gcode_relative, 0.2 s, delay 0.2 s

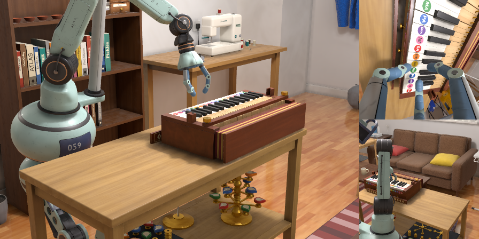R 404 290 167, 33 -1 -94, 90 -31 32, 39, tips 0 -27 147, 24 13 146, -23 14 146. Base. Camera 1548 -1009 602, -66 69 -30, 73 69 -1

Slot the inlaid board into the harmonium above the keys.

G91 G1 X-12.6 Y11.7 Z-42.0 A-1.7 B-1.3 C4.3 S39.3
